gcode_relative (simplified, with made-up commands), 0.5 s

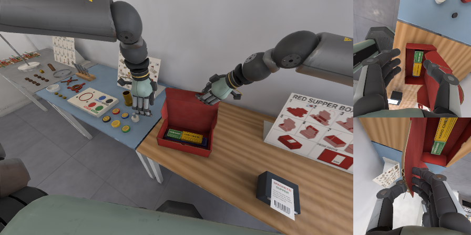R 573 -43 296, 33 55 -77, -94 11 -33, 0, tips 0 -10 144, 23 7 146, 0 5 146, -23 3 146. L 491 188 274, 0 0 -100, 99 -12 0, 50, tips 0 34 145, 23 -34 147, 0 -33 147, -23 -33 147. Base. Camera 133 11 632, 66 9 -75, 14 -99 0

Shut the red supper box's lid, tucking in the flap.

T1 G91 G1 X-27.7 Y3.1 Z-11.5 A-2.1 B-20.5 C0.3 S0.0
T1 M100 (index) 0.0 -0.9 -0.7
T2 G91 G1 X0.0 Y0.0 Z0.0 A0.0 B0.0 C0.0 S51.1
